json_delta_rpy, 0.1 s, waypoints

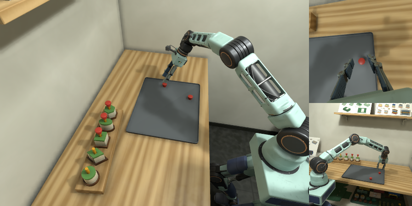R 560 -461 901, 43 11 -90, 22 -98 -1, 52. Base. Camera 454 461 1606, 13 -69 -71, -98 -20 1

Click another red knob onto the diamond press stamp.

{"arm": {"position": {"x": 0.0, "y": 0.0, "z": -13.5}, "rotation": {"roll": -0.2, "pitch": -0.1, "yaw": 0.4}, "grip": 0.32}, "base": {"forward": 0.2, "left": 0.6, "turn_left": 0.0}}
